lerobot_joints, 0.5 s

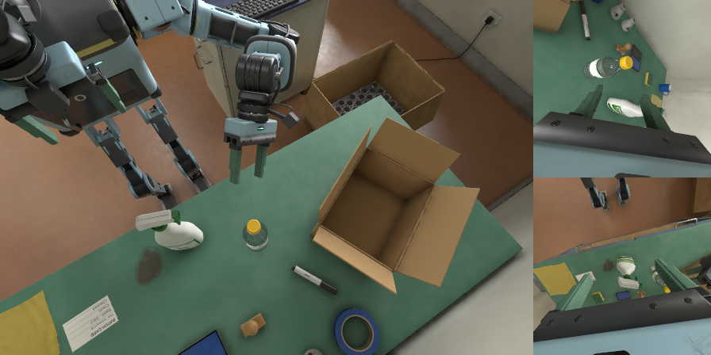R joints 138 3 -65 88 -66 115 -85, 364 32 428, 0 0 -100, 0 100 0, 110. L joints 69 56 -24 122 74 -74 -116, 528 242 263, 58 -49 -65, 5 -77 63, 66. Torso joints 423. Camera 750 163 821, -32 18 -93, 51 86 -1
{"right_j1.pos": 137.7, "right_j2.pos": 3.3, "right_j3.pos": -65.3, "right_j4.pos": 88.3, "right_j5.pos": -65.9, "right_j6.pos": 114.5, "right_j7.pos": -84.7, "right_grip.pos": 100, "left_j1.pos": 68.7, "left_j2.pos": 55.9, "left_j3.pos": -23.7, "left_j4.pos": 122.4, "left_j5.pos": 73.7, "left_j6.pos": -74.2, "left_j7.pos": -116.0, "left_grip.pos": 60, "t1.pos": 422.6}

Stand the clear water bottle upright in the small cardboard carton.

{"right_j1.pos": 137.7, "right_j2.pos": 3.3, "right_j3.pos": -65.3, "right_j4.pos": 88.3, "right_j5.pos": -65.9, "right_j6.pos": 114.5, "right_j7.pos": -84.6, "right_grip.pos": 100, "left_j1.pos": 87.0, "left_j2.pos": 44.4, "left_j3.pos": -46.4, "left_j4.pos": 120.2, "left_j5.pos": 45.9, "left_j6.pos": -91.3, "left_j7.pos": -126.0, "left_grip.pos": 60, "t1.pos": 422.7}
